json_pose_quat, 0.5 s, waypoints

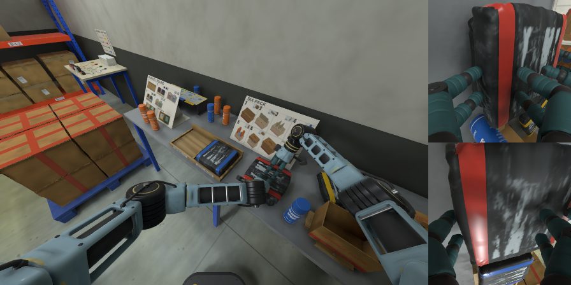R 554 -290 948, -13 34 -93, -79 53 30, 100, tips 18 -59 131, 19 57 131, -19 58 131, -19 -59 131. L 454 -208 942, 48 -38 -79, 62 -48 61, 42, tips 19 29 131, 19 -29 131, -19 -29 131, -19 29 131. Base. Head 0 44. Camera 137 -2 1531, 72 0 -70, 0 -100 0
{"right": {"position": [0.554, -0.290, 0.948], "rotation": [0.018, -0.446, 0.876, 0.183], "gripper": 0.100, "thumb": [0.018, -0.059, 0.131], "index": [0.019, 0.057, 0.131], "middle": [-0.019, 0.058, 0.131], "ring": [-0.019, -0.059, 0.131]}, "left": {"position": [0.454, -0.208, 0.942], "rotation": [0.291, 0.850, 0.416, 0.143], "gripper": 0.042, "thumb": [0.019, 0.029, 0.131], "index": [0.019, -0.029, 0.131], "middle": [-0.019, -0.029, 0.131], "ring": [-0.019, 0.029, 0.131]}, "base": [0.000, 0.000, 0.000], "head": [0.001, 0.767]}

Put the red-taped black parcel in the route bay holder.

{"right": {"position": [0.544, -0.282, 0.944], "rotation": [0.018, -0.447, 0.876, 0.184], "gripper": 0.092, "thumb": [0.019, -0.056, 0.131], "index": [0.019, 0.052, 0.132], "middle": [-0.019, 0.053, 0.132], "ring": [-0.019, -0.054, 0.132]}, "left": {"position": [0.463, -0.216, 0.939], "rotation": [0.292, 0.850, 0.415, 0.142], "gripper": 0.032, "index": [0.019, -0.028, 0.131], "middle": [-0.019, -0.028, 0.131]}}
